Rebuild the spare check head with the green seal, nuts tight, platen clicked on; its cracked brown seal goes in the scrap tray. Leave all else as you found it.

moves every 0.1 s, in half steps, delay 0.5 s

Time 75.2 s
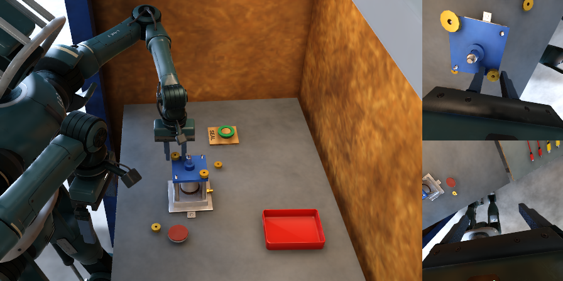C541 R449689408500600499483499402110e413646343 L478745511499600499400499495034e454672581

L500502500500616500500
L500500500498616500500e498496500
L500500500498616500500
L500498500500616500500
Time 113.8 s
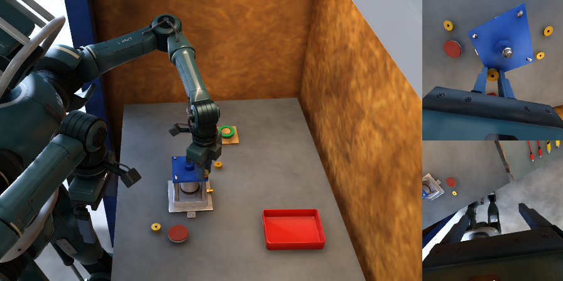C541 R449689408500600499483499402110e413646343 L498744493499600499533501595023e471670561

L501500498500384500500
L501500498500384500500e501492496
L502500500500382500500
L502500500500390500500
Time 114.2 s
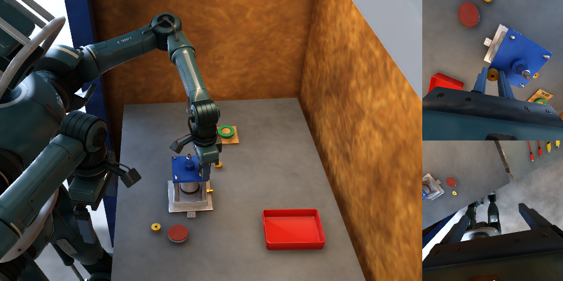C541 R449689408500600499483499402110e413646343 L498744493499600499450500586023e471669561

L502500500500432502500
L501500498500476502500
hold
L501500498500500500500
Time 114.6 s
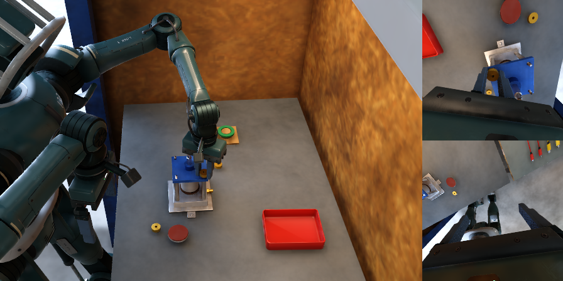C541 R449689408500600499483499402110e413646343 L498744493500600499402500518023e471668561

hold
hold
L502500500500500500511
hold
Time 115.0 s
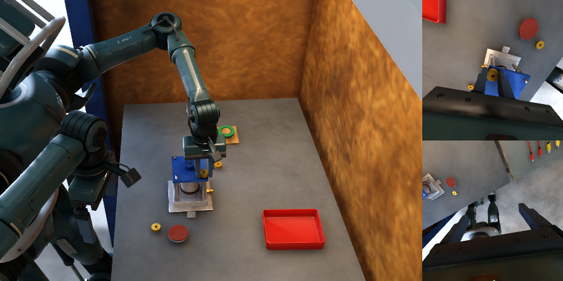C541 R449689408500600499483499402110e413646343 L498744493500600499401499487023e471668560

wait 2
L498500500500510500500
L498500500500548500500
L500500500500590500500e500498500
L500500500500612500500
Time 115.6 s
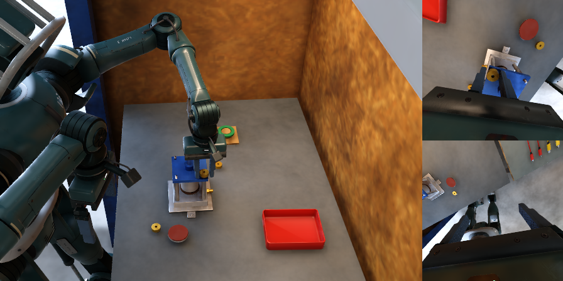C541 R449689407500600499483499402110e413646343 L499744493500600499401500487034e471668560

L500500500500616500500
L500500500500616500500
L500500500500616500500
L500500500500616500500e500500500
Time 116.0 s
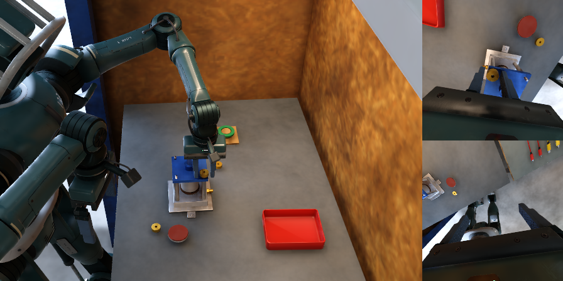C541 R449689408500600499483499402110e413646343 L498744493500600499401500511034e471668560

L500500500498614500500
L500500500498614500500
L500500502500616500500
L500500500500616500500e501500498
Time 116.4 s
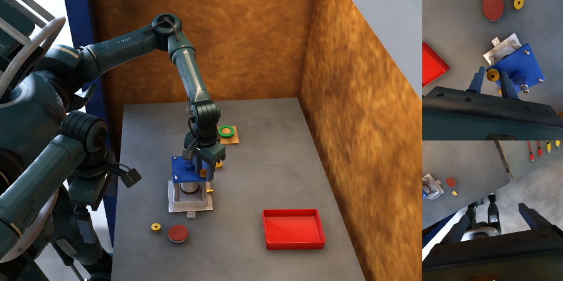C541 R449689408500600499483499402110e413646343 L498744493500600500443500582034e471670561

L500500500500616500500
L500500500500616500500
L500500500498616500500
L500500500498614500500e499500502
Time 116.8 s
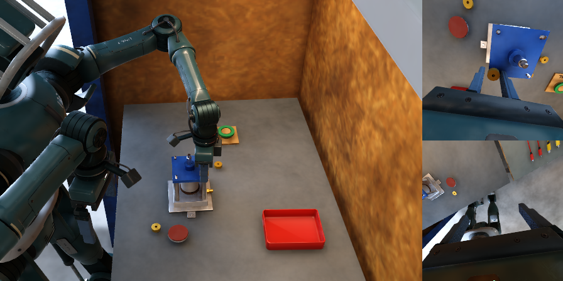C541 R449689408500600499483499402110e413646343 L498744493499600499525501597034e471671561

L500500500500614500500
L500500500500616500500
L500500500500616500500
L500500500498616500500e500500500
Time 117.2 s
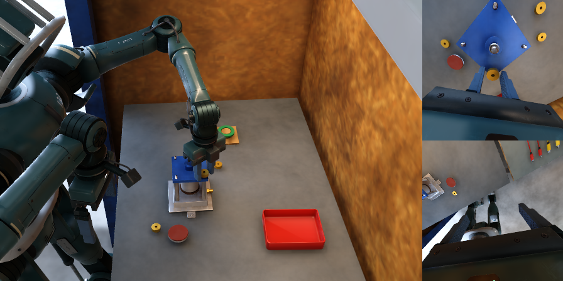C541 R449689408500600499483499402110e413646343 L498744493499600500590501544034e471671561

L500500500498616500500
L502500500500616500500
L500500500500608500500
L500500500500568500500
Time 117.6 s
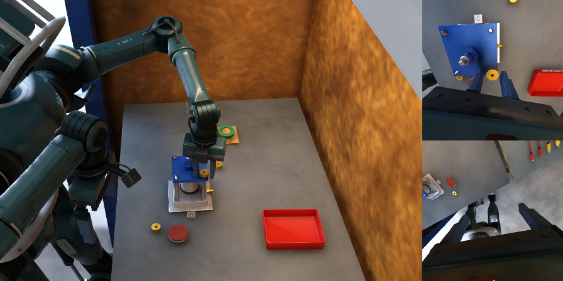C541 R449689407500600499483499402110e413646343 L498744493499600500592500462034e471672561

hold
L500500500500504500500
hold
hold
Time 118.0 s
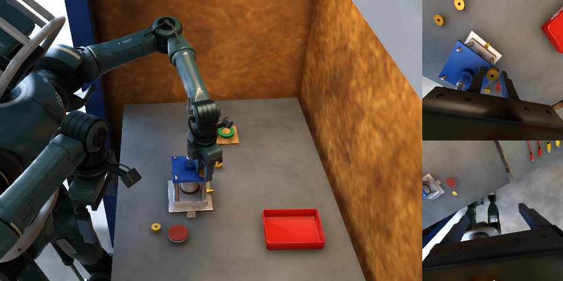C541 R449689408500600499483499402110e413646343 L499744493499600499532500405034e471672561

L500500500500498500466
hold
L500500500500500500500
hold
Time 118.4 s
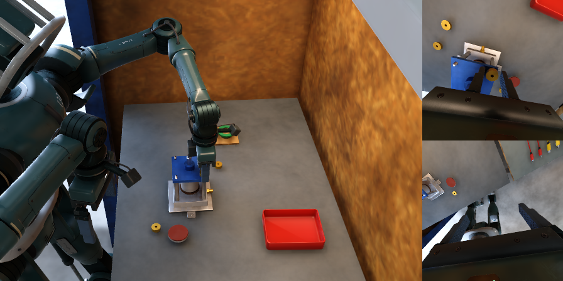C541 R449689408500600499483499402110e413646343 L498744493499600499512499401034e471673562

hold
L500496498
L500492498500492500500
L500490498500452500500e500490498
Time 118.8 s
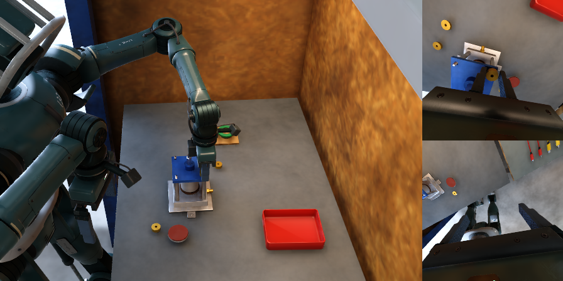C541 R449689408500600499483499402110e413646343 L498744493499600499512500401024e471673562

L500490498500410500500e500488498
L500490498500390500500e501490496
L500490498500386500500e501492496
L500490498500384500500
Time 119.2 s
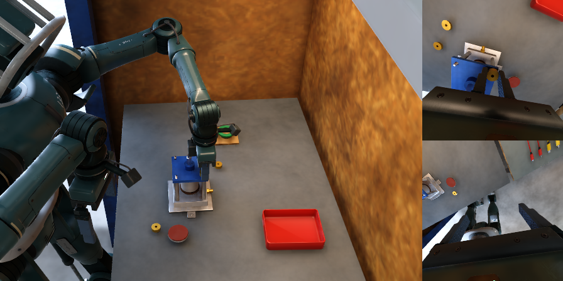C541 R449689408500600499483499402110e413646343 L498744493499600500514500401023e471673562

L501490498500384500500
L501490496502384500500
L501490496502384500500e501492498
L501490496500384500500e501488496
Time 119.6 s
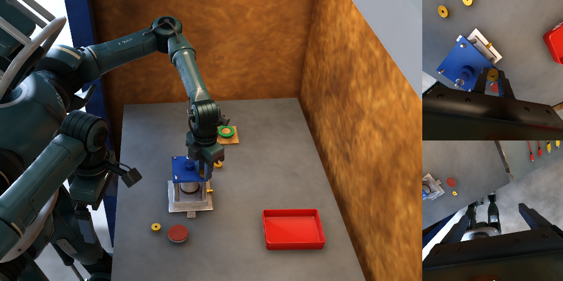C541 R449689408500600499483499401110e413646343 L498744493499600499577500437023e471671561

L501490496500384500500e500488498
L501490498500384500500e500492498
L501490498500384500500e500492498
L503492497502384500500
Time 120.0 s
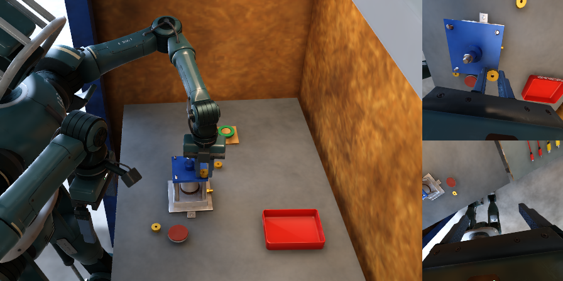C541 R449688408500600499483499401110e413646343 L498744493499600500598501517023e471671561

L503492497502386500500
L503492497501384498500
L503492497501384498500e500488498
L503492497502384500500e501488496
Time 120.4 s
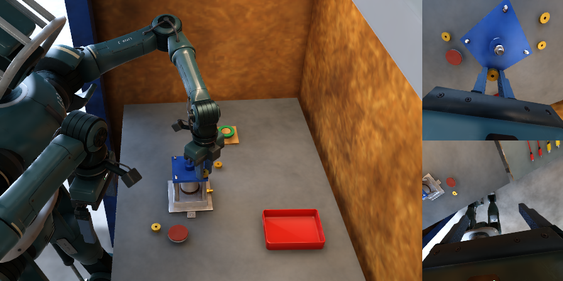C541 R449689408500600499483499402110e413646343 L498744493499600499551501586023e471670561

L503492497502384500500e501490496
L502492500502384500500e500490498
L502500500500384500500e500492498
L502502500500384500500
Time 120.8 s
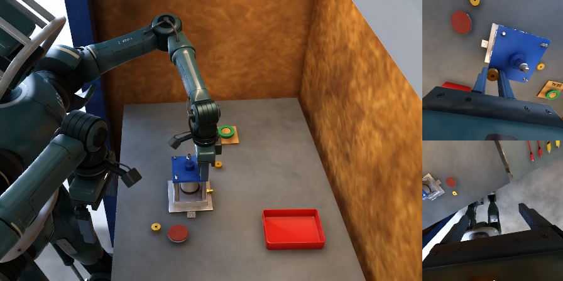C541 R449689408500600499483499402110e413646343 L498744493499600499469500595023e471669561

L500500500502392500500
L500500500502432500500
L500502500500476500500
hold
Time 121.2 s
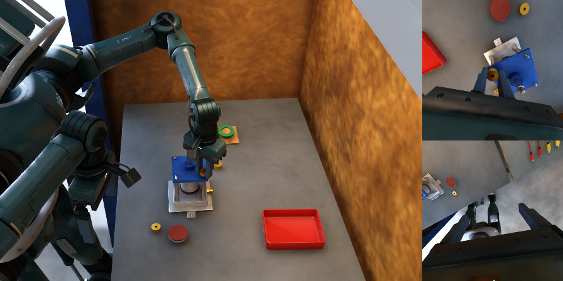C541 R449689408500600499483499402110e413646343 L498743493499600499408499539023e471667560

hold
L500500500500500500500
hold
L500494500500502500500
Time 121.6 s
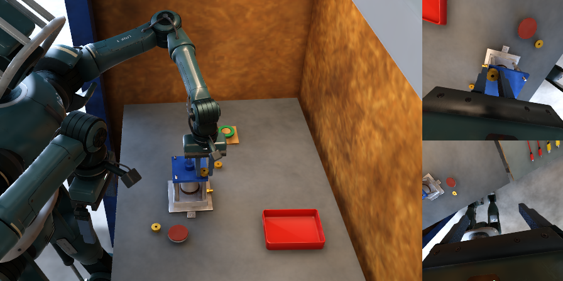C541 R449689408500600499483499402110e413646343 L498743493499600499401499488023e471667560

L500484500500508500500
L502466500500532500500
L507450496500570500500
L515450492500594500500
L523466486500600500500
L534496480500602500500e516500472
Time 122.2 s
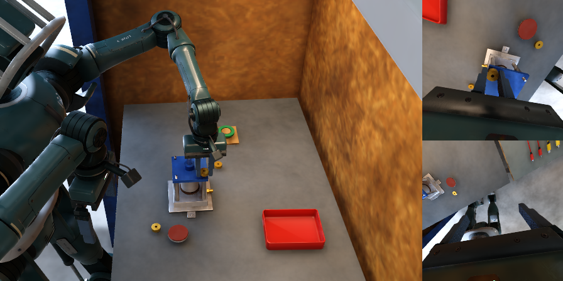C541 R449689408500600499483499402110e413646343 L498742493499600499401499489023e471666560

L544530475500604500500
L547558473500604500500
L544576475498604500500
L536586479498604499500
